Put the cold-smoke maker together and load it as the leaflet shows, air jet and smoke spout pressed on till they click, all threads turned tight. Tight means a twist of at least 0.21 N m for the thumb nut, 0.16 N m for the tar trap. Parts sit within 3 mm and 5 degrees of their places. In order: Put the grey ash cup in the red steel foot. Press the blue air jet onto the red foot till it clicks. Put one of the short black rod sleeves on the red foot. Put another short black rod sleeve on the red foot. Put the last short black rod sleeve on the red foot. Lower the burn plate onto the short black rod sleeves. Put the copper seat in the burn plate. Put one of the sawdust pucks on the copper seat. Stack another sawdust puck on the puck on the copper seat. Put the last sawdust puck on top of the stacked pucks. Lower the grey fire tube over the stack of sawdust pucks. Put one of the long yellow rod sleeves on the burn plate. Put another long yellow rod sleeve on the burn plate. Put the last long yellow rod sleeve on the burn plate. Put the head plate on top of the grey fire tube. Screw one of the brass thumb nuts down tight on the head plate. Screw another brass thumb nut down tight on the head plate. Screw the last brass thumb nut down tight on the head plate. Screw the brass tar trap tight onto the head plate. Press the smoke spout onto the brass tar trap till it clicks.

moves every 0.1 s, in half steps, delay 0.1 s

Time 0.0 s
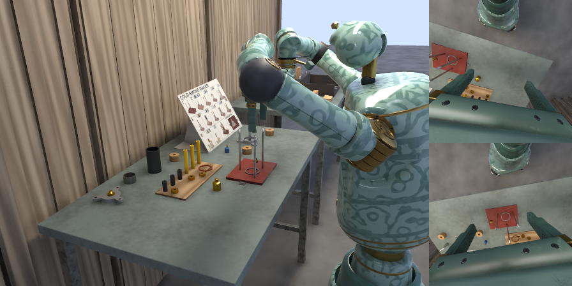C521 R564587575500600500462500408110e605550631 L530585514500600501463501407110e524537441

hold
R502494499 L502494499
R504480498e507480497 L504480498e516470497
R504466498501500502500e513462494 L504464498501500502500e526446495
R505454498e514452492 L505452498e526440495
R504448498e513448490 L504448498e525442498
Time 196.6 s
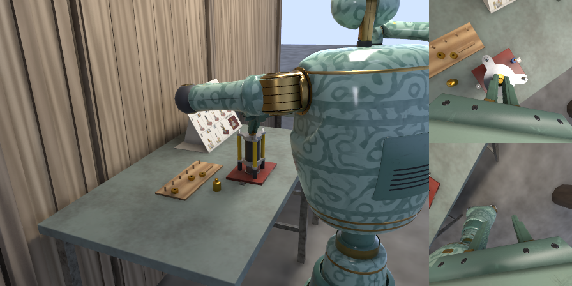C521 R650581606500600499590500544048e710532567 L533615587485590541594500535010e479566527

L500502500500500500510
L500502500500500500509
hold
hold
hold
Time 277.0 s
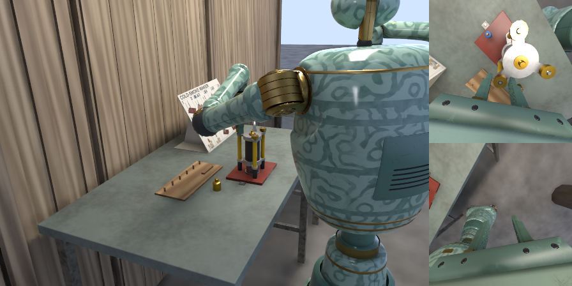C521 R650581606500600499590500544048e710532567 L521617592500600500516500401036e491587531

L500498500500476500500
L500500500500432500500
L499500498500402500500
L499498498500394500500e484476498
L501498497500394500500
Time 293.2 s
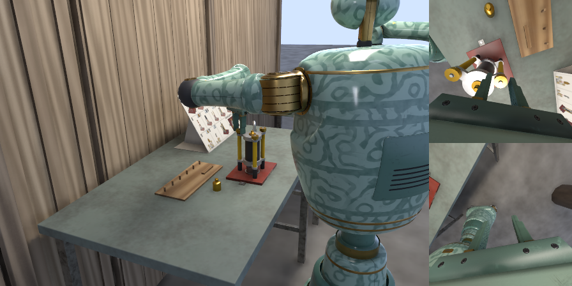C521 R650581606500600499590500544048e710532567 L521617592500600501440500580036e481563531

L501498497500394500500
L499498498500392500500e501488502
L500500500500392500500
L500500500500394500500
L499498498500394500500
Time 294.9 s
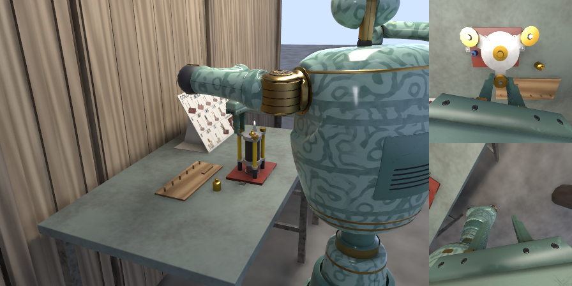C521 R650581606500600499590500544048e710532567 L521617592500600500437500422027e482552532

L500498500500590500500
L500498500500604500500
L500498500500604500500
L500498500500606500500
L500498500500606500500
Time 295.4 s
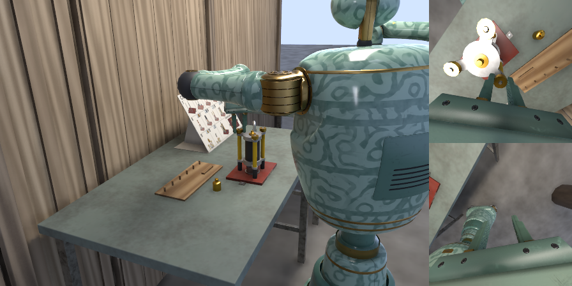C521 R650581606500600499590500544048e710532567 L521617592500600500400500496027e481557531

L500498500500604500500
L502498499500604500500
L502498499500604500500
L502498499499606498500
L502498499499606498500
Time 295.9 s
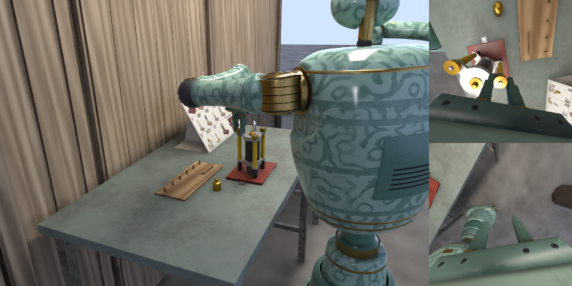C521 R650581606500600499590500544048e710532567 L521617592500600501443499582027e481563531

L502498499500608500500
L504498498500606500500
L504498498500606500500
L504498498500604500500
L504498498500604500500
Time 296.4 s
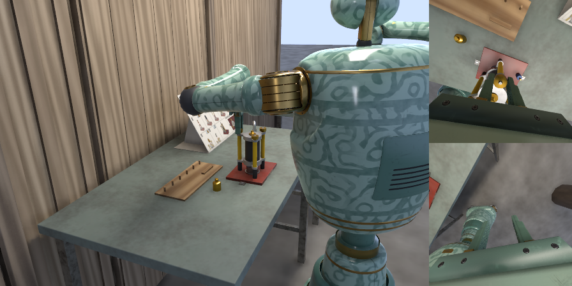C521 R650581606500600499590500544048e710532567 L521617592500600501540499592027e482568531

L504498498500606500500
L504498498498606501500
L503498497498604501500e512528501
L503498497500606500500
L503498497500606500500
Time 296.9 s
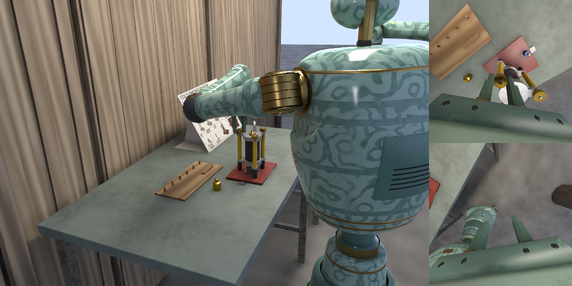C521 R650581607500600499590500544048e710532567 L521617592500600501600500505027e485577530

L501498497500606500500
L501498497500608500500
L502498499500608500500
L502500499500606500500e516528502
L502500499500600500500
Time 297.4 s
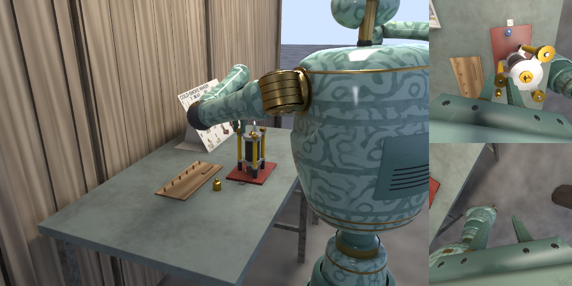C521 R650581606500600499590500544048e710532567 L521617592500600501558501419025e488583530

L502500499500562500500
L502500499498524501500
hold
hold
L500500500500502500510
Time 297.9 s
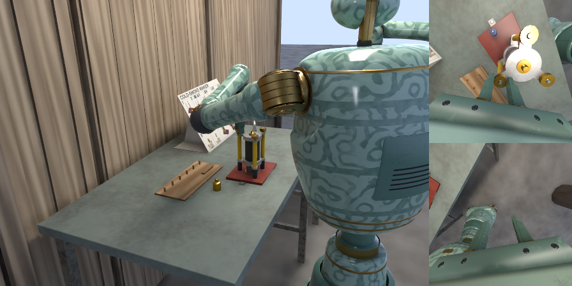C521 R650581606500600499590500544048e710532567 L521617592500600500534500406027e489585531

L500500500500502500509
hold
L499498498
hold
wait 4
L499484498
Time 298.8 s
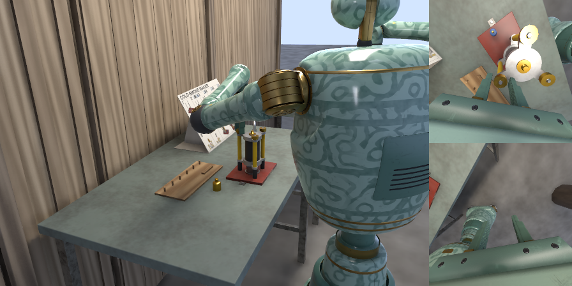C521 R650581606500600499590500544048e710532567 L521617592500600500533500406036e489585531

L498470496502496499500
L496468491502488499500
L493472484500478500500
L486484473500462500500
L482498464499446498514
